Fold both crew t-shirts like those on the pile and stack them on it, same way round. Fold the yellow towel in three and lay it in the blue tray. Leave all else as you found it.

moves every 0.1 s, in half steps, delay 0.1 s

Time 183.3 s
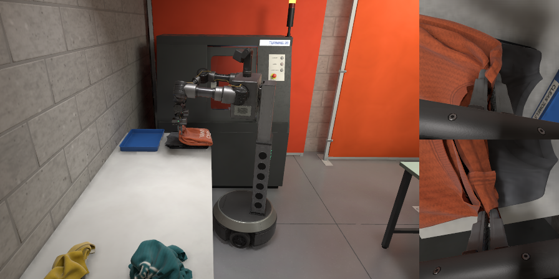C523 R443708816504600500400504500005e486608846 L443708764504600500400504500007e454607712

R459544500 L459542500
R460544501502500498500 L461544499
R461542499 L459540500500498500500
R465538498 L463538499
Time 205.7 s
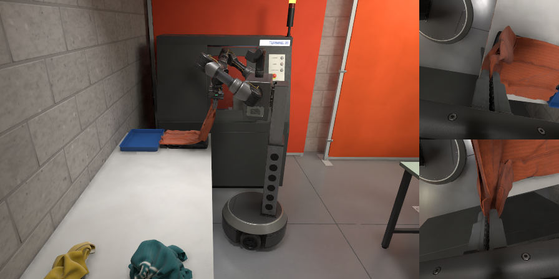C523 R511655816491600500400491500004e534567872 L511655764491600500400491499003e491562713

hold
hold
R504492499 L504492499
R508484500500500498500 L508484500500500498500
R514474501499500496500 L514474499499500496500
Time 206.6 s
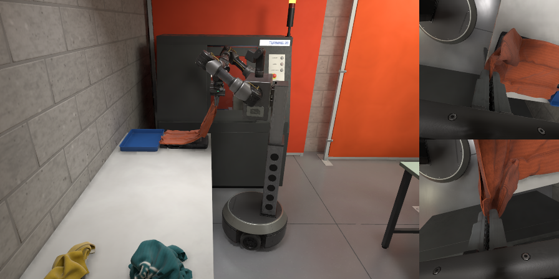C523 R514648816494600500400494500004e537562872 L514647764494600500400494499003e493558711

R524456500501500494500e533466500 L522458500499500494500
R522458500499500494500e527474503 L521458502499502494500
R519462503499500494500 L519462503
R514468501499500494500 L516468501499500496500
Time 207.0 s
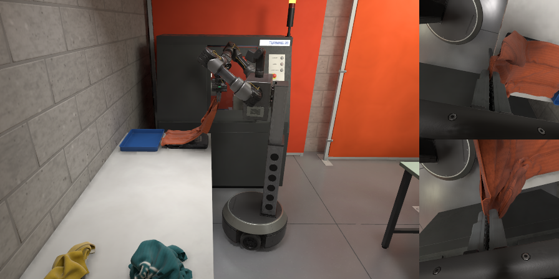C523 R519639816498600500400498500004e544555872 L519639764498600500400498500003e496554708

R512478500 L512478500499500496500
R508486499 L508488499
hold
hold
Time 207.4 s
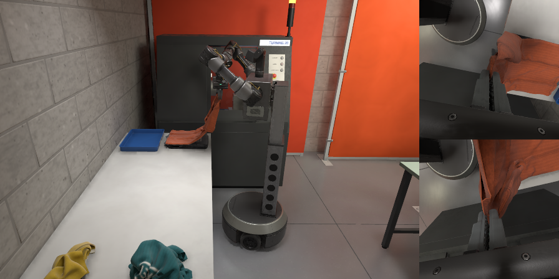C523 R521635816500600500400500500004e547552872 L521636764500600500400500500003e498551707

hold
hold
L500498500
hold
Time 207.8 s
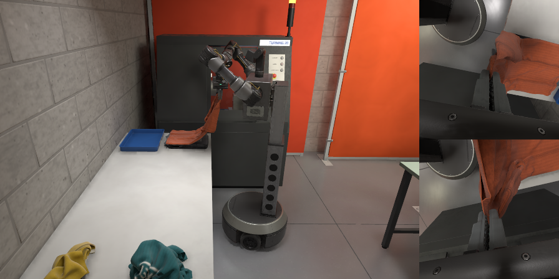C523 R521635816500600500400500500004e547552872 L521636764500600500400500500003e498551707

hold
R500500500
hold
hold
hold
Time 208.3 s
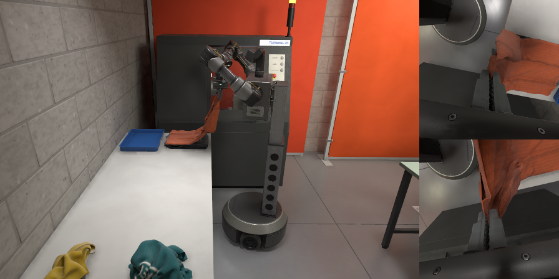C523 R521636816500600500400500500004e547552872 L521636764500600500400500500003e498551707

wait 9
R504496499 L504496499
R508492500 L508492500
R511490502 L510488500
R511490502 L511488502500498500500
L508492500
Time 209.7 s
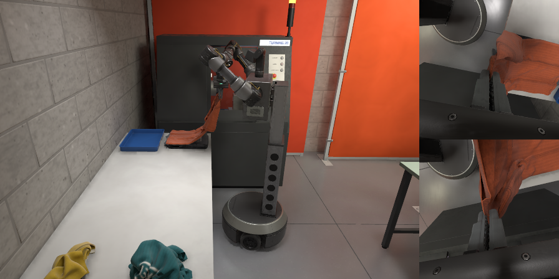C523 R522634817500600500400500500004e548552873 L522634764500600500400500500003e499551707

R504496499
R500498500502500498500
hold
hold
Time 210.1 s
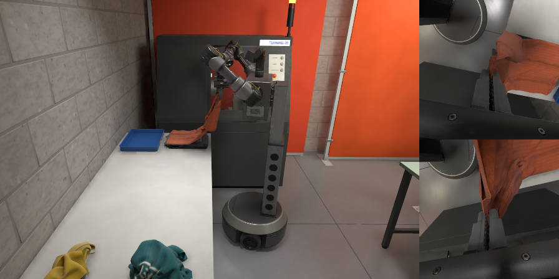C523 R522634817500600500400500500004e549551873 L523633764500600500400500499003e499550707

L500498500
R502500500
hold
hold
hold
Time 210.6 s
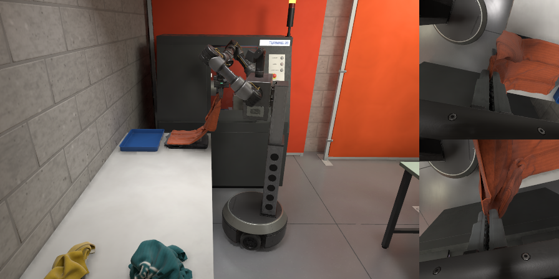C523 R522634817501600500400501500004e548551873 L523633764500600500400500499003e499550706

hold
R488502500 L488502500
R475504499500500502500 L476506500500500502500
R457510498 L457510498
R445514498499500504500 L445514498500500502500
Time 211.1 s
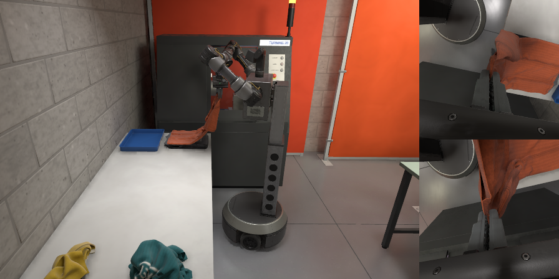C523 R520634817500600500400500500004e547552872 L520634764499600500400499499003e499551706

R435518498 L435518498500500502500
R433520498499498504500 L431522499e486516492
R435524498 L433526498499502504500e493510493
R436526498501500504500 L435526500e502500498
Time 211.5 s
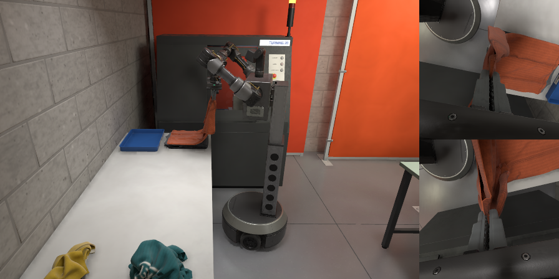C523 R507638816498600500400498499004e542555869 L507638764499600500400499499003e496554704

R437530500 L439528499501500504500e498504498
R439530499501500504500 L439530499e490512500
R441536499 L441536499500500502500e480526502
R441540499 L441540499e476530504
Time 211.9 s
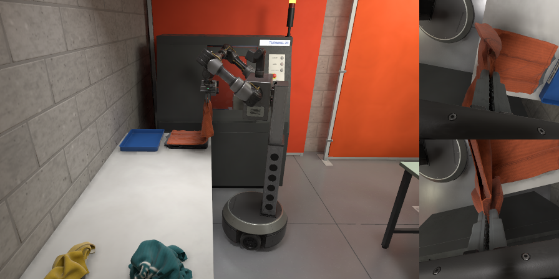C523 R496643816497600500400497499004e535559865 L496643764497600500400497500003e495555704

R443544499 L443544499e476534504
R445546498 L445546500e476534504
R451546499 L451548499e479536506
R455544500 L455544498
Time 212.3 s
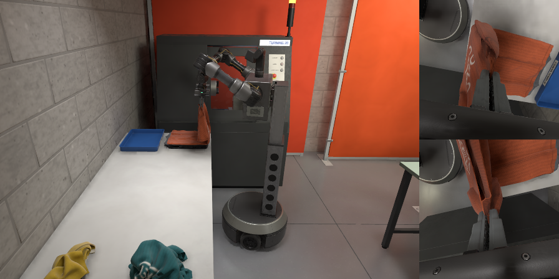C523 R485652816497600500400497499004e528565861 L485652764497600500400497500003e490562705

R464538501 L465538498
R473530499 L474528501
R486516499 L486516501
L496506501
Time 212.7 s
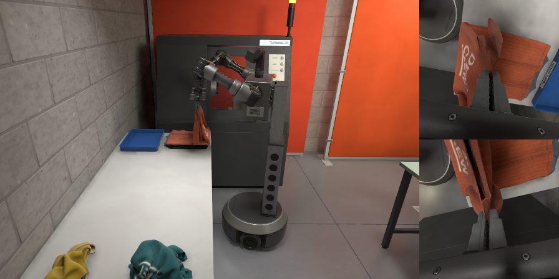C523 R478659816497600500400497499004e523571858 L478659764497600500400497500003e487567706

hold
hold
hold
hold
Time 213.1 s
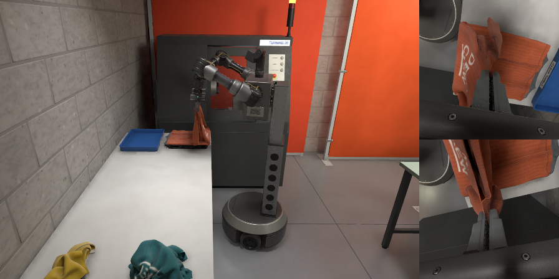C523 R478659816496600500400496499004e523571857 L478659764497600500400497500003e487568706

hold
hold
R504500499 L504498499
R506500499 L506498499 B502500500
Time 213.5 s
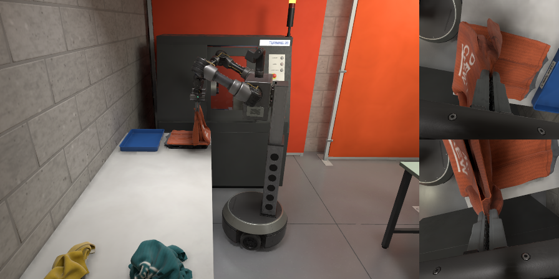C523 R478659816496600500400496499004e523571857 L478659764497600500400497500003e487568706

R510500498 L510500498 B504500500
R512500498 L512500498 B506500500
R516500497 L513502495 B508500500
R519500494 L519500494 B510500500
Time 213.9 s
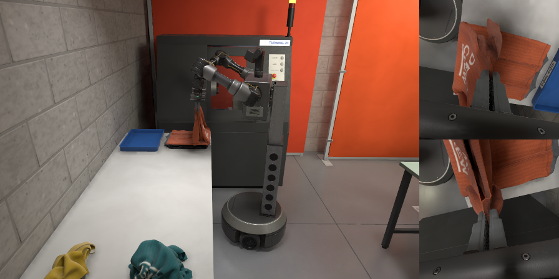C523 R478659816496600500400496499004e522571858 L478659764496600500400496500003e485568706

R523500494 L523500494 B511500500
R525500493 L527498493 B512500500
R529500494e508490509 L529500493 B514500500
R531498492 L531500492 B515500500
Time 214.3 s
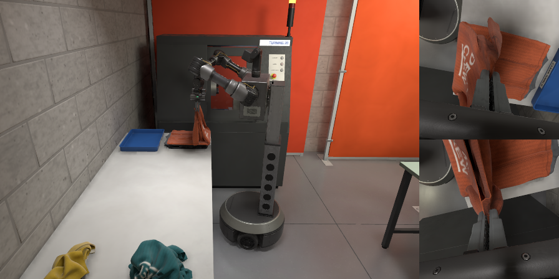C523 R478659816496600500400496499004e518571861 L478659764496600500400496500003e481567706

R533500492 L531500494 B516500500
R535500491 L535500491 B516500500
R535500491 L535500491 B516500500
R535498491 L537500491 B517500500
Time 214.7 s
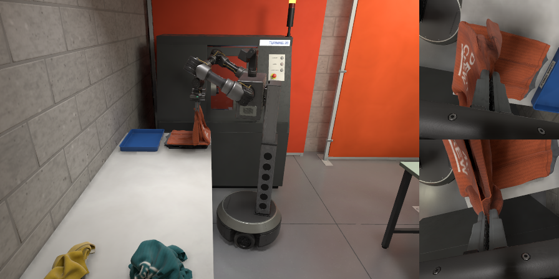C523 R478659816496600500400496499004e513569864 L478659764496600500400496500003e475567707

R537498491 L537498491e508490499 B517500500
R537500491 L537498491e508488500 B517500500
R535500491 L535500491e506490501 B517500500
R533500492 L533500492 B516500500
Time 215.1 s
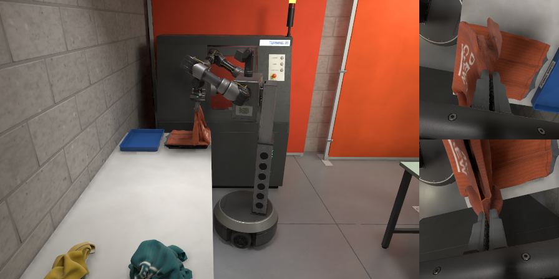C523 R478659816496600500400496499004e508569867 L478659764496600500400496500003e469565708

R531500492 L531500492 B515500500
R531500492 L531500492 B514500500
R529498493 L529500494 B513500500
R526500495 L526500495 B511500500
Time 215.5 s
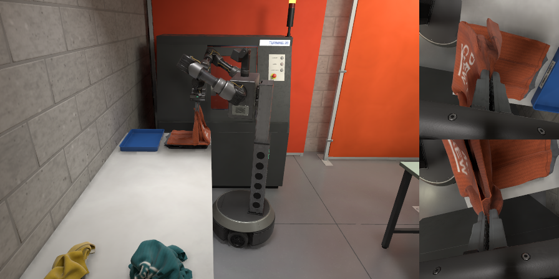C523 R478659816496600500400496499004e502568869 L478659764496600500400496500003e464564710

R522500496 L522498496 B509500500
R520500496 L519498494 B508500500
R515498495 L515498495 B507500500
R511498496 L511500496 B505500500
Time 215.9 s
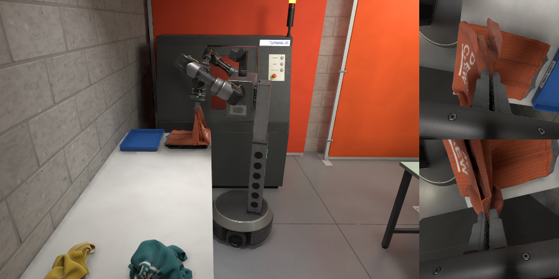C523 R478659816496600500400496499004e499567870 L478659764496600500400496500003e460563712

hold
hold
hold
hold
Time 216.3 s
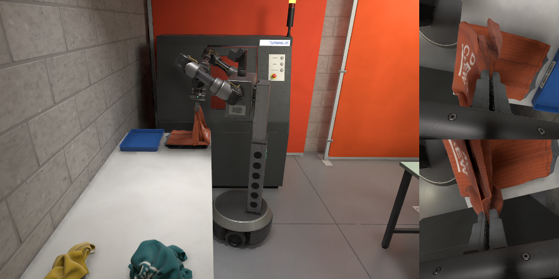C523 R478659816496600500400496499004e498567870 L478659764496600500400496500003e459563712

hold
hold
hold
hold
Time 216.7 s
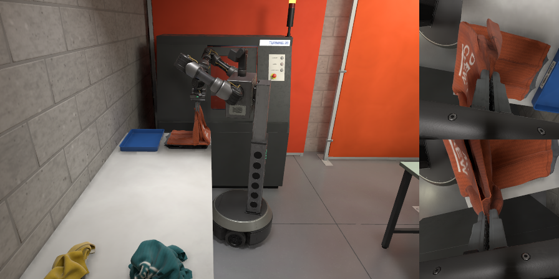C523 R478659816496600500400496499004e498567870 L478659764496600500400496500003e459563712

hold
hold
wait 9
R500500500 L500500500
R492506500 L494506499
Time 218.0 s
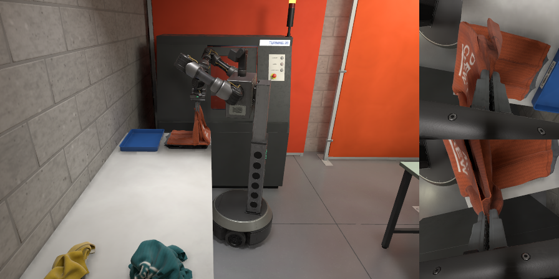C523 R478659816496600500400496499004e498567870 L478659764496600500400496500003e459563712

R484514501 L484514499
R472524501 L471524499
R464530501 L463530499
R456536502 L457536498
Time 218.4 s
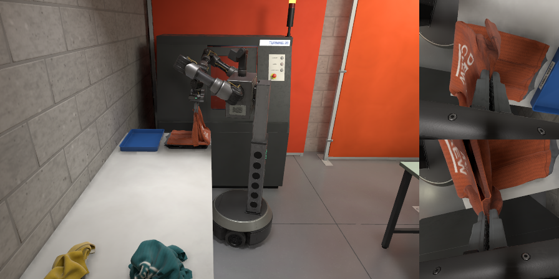C523 R474662816496600500400496499004e496569870 L475662764496600500400496500003e458566712

R454538503500500498500 L455538496500500498500
R453540501 L453540499
R453540501 L455540498
R453542501 L455542498
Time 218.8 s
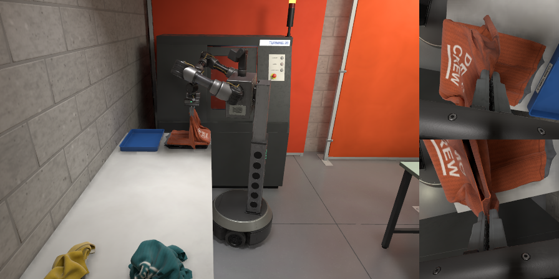C523 R464671816498600500400498499004e491577867 L465671764498600500400498500003e453574710

R456542502500502500500 L455542498
R455542500 L455542498
R455540500 L455542498500500500500e487532496
R457542500 L457542498e489530498
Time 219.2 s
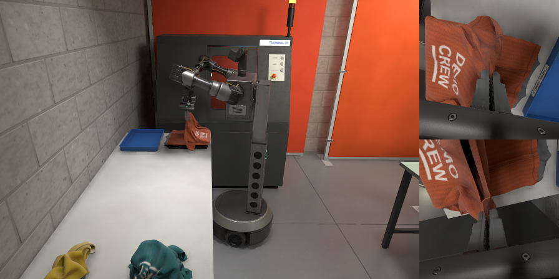C523 R457678816498600500400498500004e488582865 L457678763498600500400498500003e451580710

R457544500500500500500 L457544498e490530500
R457544500 L457544500502500500500
R457544498 L457544500
R457544498500500500500 L457544498500498498500
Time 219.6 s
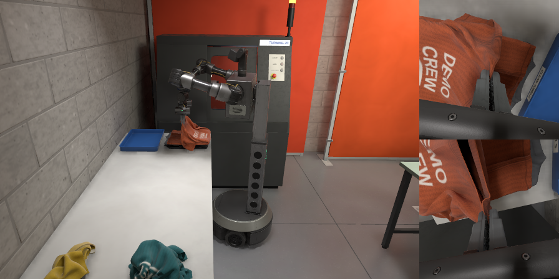C523 R449686817499600500400499500004e484589861 L449686763499600500400499500003e448586710

R459546498 L459544500
R457544500500500500500 L459544500
R459546500 L459546500
R457544500 L457544498
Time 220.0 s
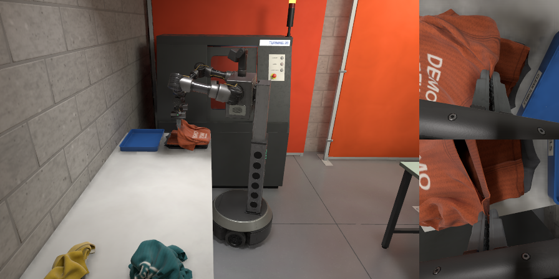C523 R440695816499600500400499500004e480596856 L441695763500600500400500499003e447593711

R457546498500500500500 L457546498
R457544498 L457544498
R457544498 L457544498e497530515
R457544500 L457544498
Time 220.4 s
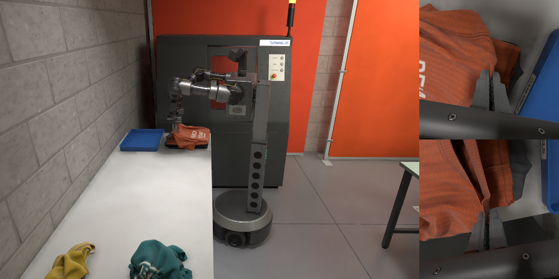C523 R432704816500600500400500500004e478604849 L432704763500600500400500499003e445600712

R457544500 L459544500
R463544499 L463546499500500500500
R469542500 L469542500
R477538498e496548466 L478538500
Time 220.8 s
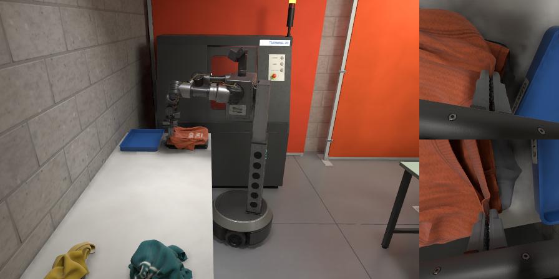C523 R425712816500600500400500500004e476613840 L425712763500600500400500499003e445607715

R484530499 L486530501
hold
R498506500 L498506500
hold
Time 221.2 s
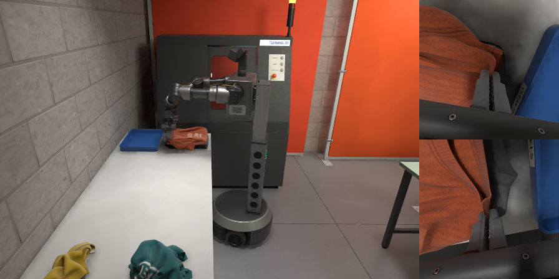C523 R422717816500600500400500500004e476620835 L422717763500600500400500499003e445612718

hold
hold
hold
R496508501502498500500 L496506499
R494514501 L494512499502502500500
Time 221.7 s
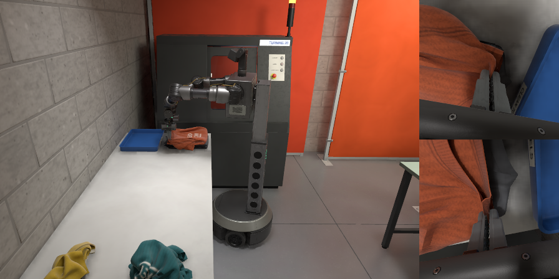C523 R422717816500600500400500500004e476620835 L422717763500600500400500499003e445612718

R496514501 L494512499
hold
hold
R500500500
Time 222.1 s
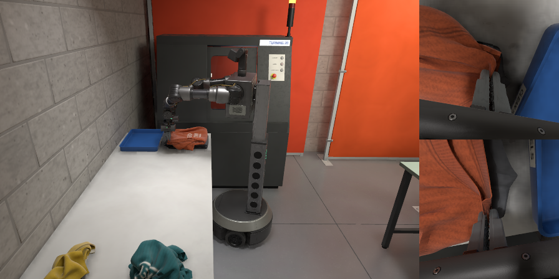C523 R421719816500600501400500499004e476622832 L421719762500600501400500500003e445614718

hold
hold
hold
R496498499498502502526 L498498500498498502527
R492494500499502504500 L496494503
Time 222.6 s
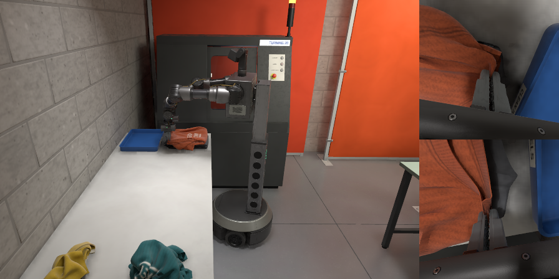C523 R421719816500600501400500499004e476622832 L421719763500600501400500500003e445614717

R486488501499502506500 L491490504499500504500
R484486499499500506500 L486488503499500506500
R482484499499500506500 L482486499500500508500
R482484499499500506500 L479484498500500508500
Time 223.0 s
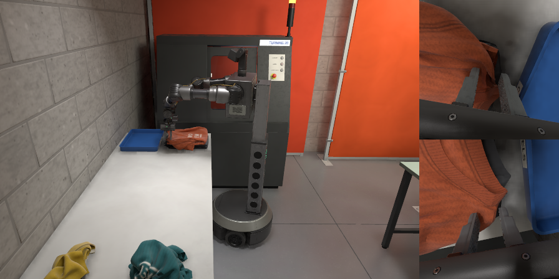C523 R419718816497600500400497500030e476621833 L420718763497600500400497499030e445613718

R482482501501500506500 L482482499500500508500
R486480501501500506500 L486480501
R488478500501500506500 L490478500501500504500
R490478500 L490476500501500504500
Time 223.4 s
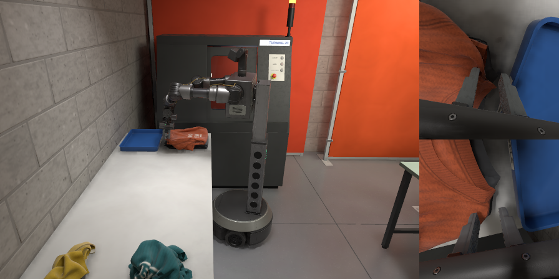C523 R416714816493600500400493500030e476619833 L416714763492600499400492499030e445610718

R492478500498500502500 L492476500e502476500
R496478499498500502500 L494478501500500502500
R496480501 L496482501500500502500
R498484500500500502500 L498486500
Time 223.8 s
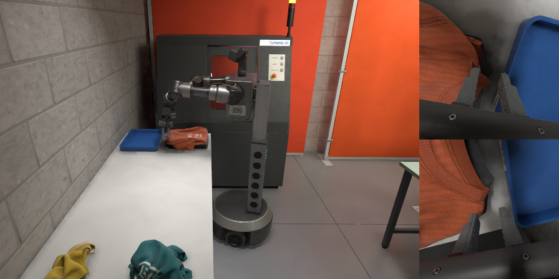C523 R414710816491600500400491500030e476616835 L414710763490600500400490499030e445606718

R500492500 L500492498
L500496498
hold
hold
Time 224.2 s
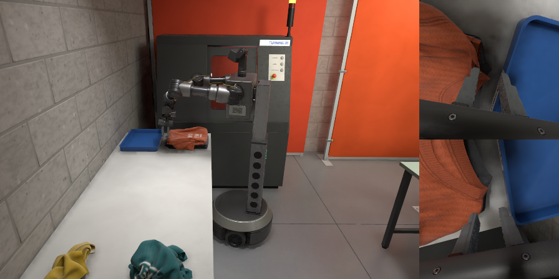C523 R414708816490599500401490500030e476615835 L414708763490599500401490499030e445605717

hold
R510488500500500500540 L509486496500500500540
R521472502500500498540 L520472488500500498540
R533454504501500496540 L533454482499500496540
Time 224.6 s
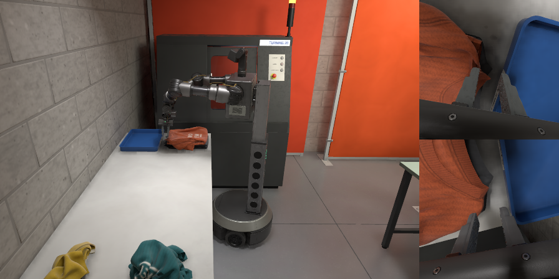C523 R414707816490599500401490500039e476614836 L415707762490599500401490499036e445605717

R543444504501500494540e506452544 L543446478499500494540
R551436503501500494529e509450549 L550436476499500494533
R554432504499500494500e511448547 L552434474501500494500
R556432504499500492500 L554432476500500492500
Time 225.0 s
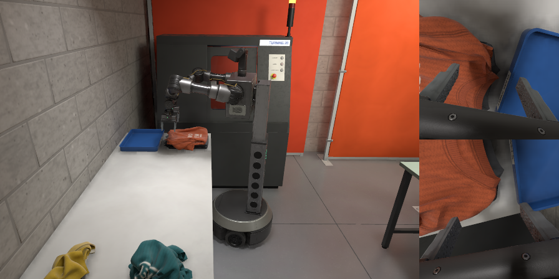C523 R423696817493600500400493500090e477605844 L423696758493600499400493499090e446596710

R555432502500500492500 L554432476500500492500
R555434500500500492500 L555432478499500492500
R555436500500500492500 L555434478499500492500
R554436494 L553436480
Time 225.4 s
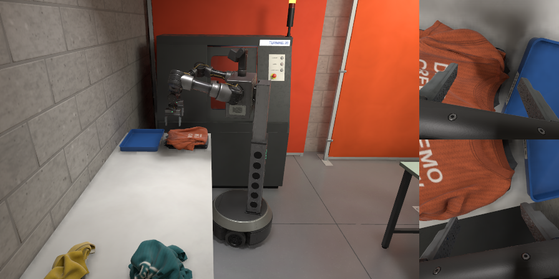C523 R433684817497600500400497500090e480595852 L433684753497600500400497499090e448587702

R552438486499500496500e519444515 L552438482
R551440470e518440501 L550440483500500498500
R551442458e517444491 L550442483
R547446448e513456481 L548446483e522456476
